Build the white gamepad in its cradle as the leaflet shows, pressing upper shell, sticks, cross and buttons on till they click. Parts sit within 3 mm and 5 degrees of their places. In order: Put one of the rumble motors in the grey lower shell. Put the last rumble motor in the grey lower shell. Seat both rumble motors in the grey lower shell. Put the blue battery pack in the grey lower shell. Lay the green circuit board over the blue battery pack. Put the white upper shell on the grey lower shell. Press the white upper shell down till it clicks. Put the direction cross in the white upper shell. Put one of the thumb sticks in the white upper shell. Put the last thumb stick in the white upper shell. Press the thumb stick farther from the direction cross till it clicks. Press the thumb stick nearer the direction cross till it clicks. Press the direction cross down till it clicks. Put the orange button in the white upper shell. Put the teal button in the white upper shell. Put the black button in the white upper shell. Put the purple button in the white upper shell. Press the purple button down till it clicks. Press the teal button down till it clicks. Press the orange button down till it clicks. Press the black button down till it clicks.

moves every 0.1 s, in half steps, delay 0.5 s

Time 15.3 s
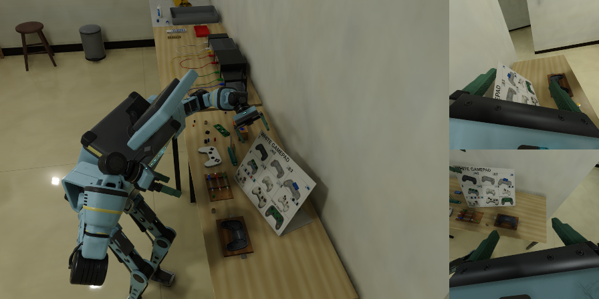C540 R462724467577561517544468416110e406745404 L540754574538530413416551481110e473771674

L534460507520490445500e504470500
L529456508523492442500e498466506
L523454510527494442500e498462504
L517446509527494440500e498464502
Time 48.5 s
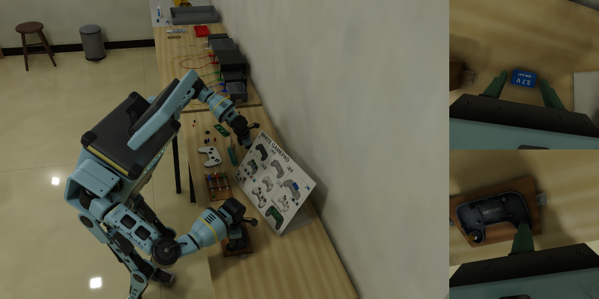C540 R514833492500600500520500402000e453785445 L544841649537593508521500402068e464757680

hold
hold
L500500500500500500479
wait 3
R500492500
R500480500 L500500500500500500494
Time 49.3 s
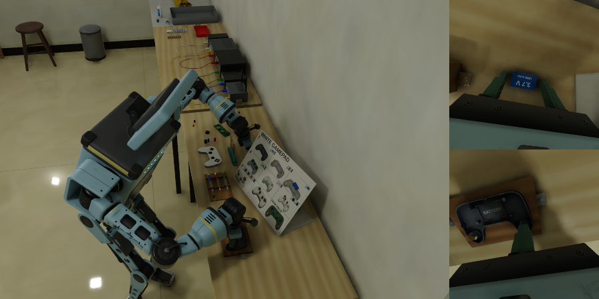C540 R514833492500600500520500402000e453785445 L544841649537593508521500402065e464757680

R493466483500502496500 L500492500
R479456456503502488500 L500480500
R469456431503502482500 L494458496
R462464417504504478500 L489432489e471506508
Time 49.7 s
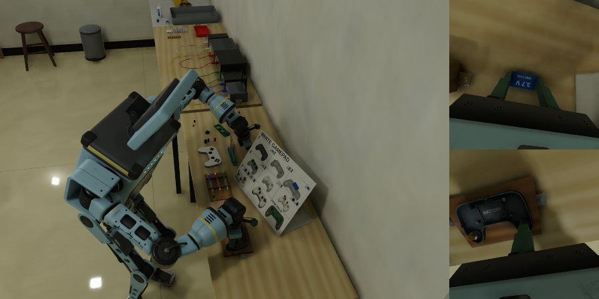C540 R514832492500600500520500402000e453785445 L544841649537593508521500402051e464757680

R459470410504504476500 L483414483
R457472406504504476500 L480402478
R459474408504504478500 L478398476
R462476417504504480500 L476400474
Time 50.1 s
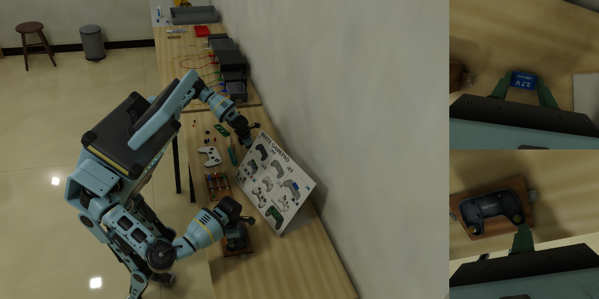C540 R510823483508600501518500402000e447782434 L544837649537593508521500402051e462756681

R469480433503504482500 L472406468e494502502
R480486454501502488500 L463414457e502504500
R490494475500500494500 L452436444e508500499
R497498490 L441464429e514496497
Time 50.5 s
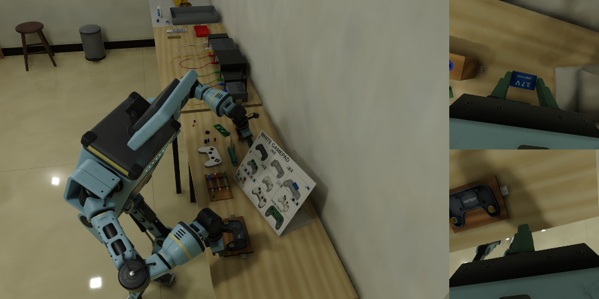C540 R501817463526596504515500401000e426781416 L539816644537593508521500402051e456757683

L455486414e541488489
L486496401498500502500
L506500394
L509502390
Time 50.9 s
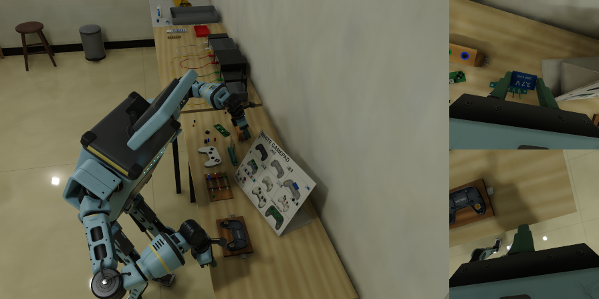C540 R496814453535593505513500401000e414779410 L533799636537592508521500402051e455757683

L501502392
L492500393
L484500394e590470425
L474502396e585470416
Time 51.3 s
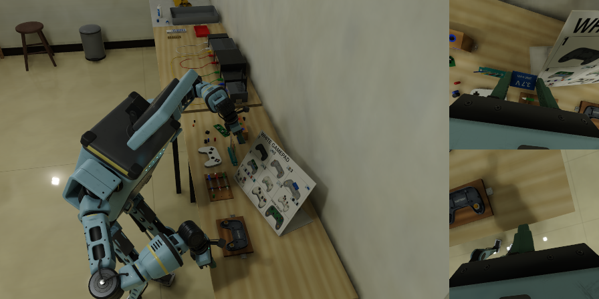C540 R496814452536593505513500401000e412779410 L526795614537593508521500402051e471753677

R500502500 L474502396e579474408
L482504394498502502500e570478399
L492510395e561484392
L498522398e553496392
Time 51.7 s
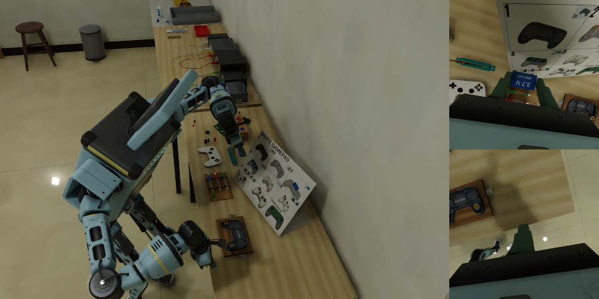C540 R496814452536593505513500401000e412778410 L525795591537593508521500402051e492746662

L502532400e544508395
L502542402e536516399
L501552406e528524402
L503556410e520530405
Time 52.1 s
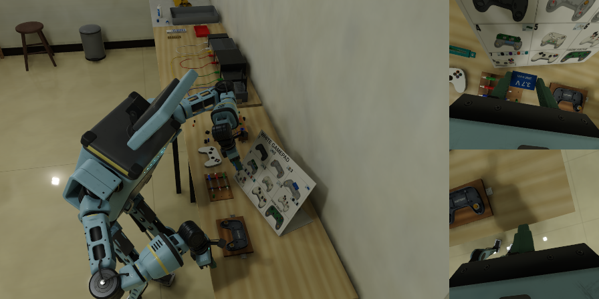C540 R496814452536593505513500401000e412779410 L521796568537593508521500402051e508741640

L503560414500502500500e511532407
L501564414e505534408
L503562414
L503564414
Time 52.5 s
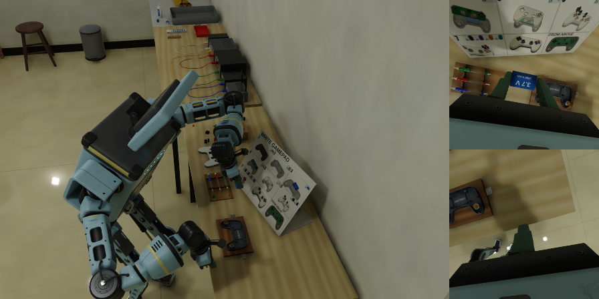C540 R496814452536593505513500401000e412779410 L522806546537593508521500402051e517745616

L502560418
L502558424
L502552446
L502540474
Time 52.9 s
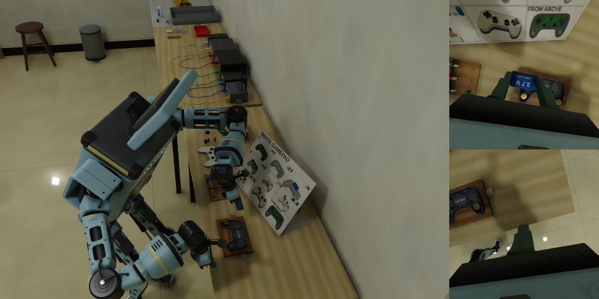C540 R496814452535593505513500401000e412779410 L522819527537593508520501402051e518752596

L502524494
hold
hold
hold
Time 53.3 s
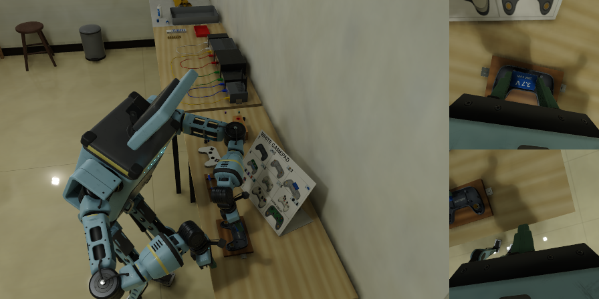C540 R496814452535593505513500401000e412779410 L522831512537593508520501402051e516759582

hold
hold
hold
hold
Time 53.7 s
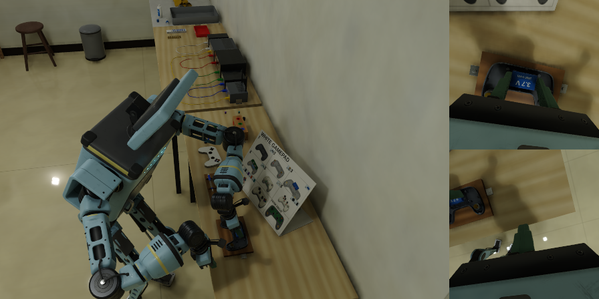C540 R496814452536593505513500401000e412779410 L523835510537593508520500402051e514763579

L500502502502500504500
L500504502501500508500
L498506502503500512500
L498508504505500514500
L498508504505500512500
L498506502503500508500
L498506500502500504500
L500508500
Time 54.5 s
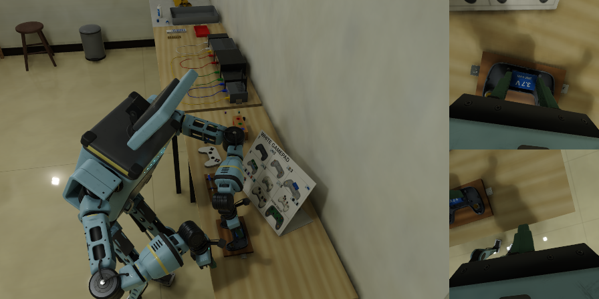C540 R496814452536593505513500401000e412779410 L523836510533594508520502402051e514763579

L504506498
L506502496
L506500496
L504500496
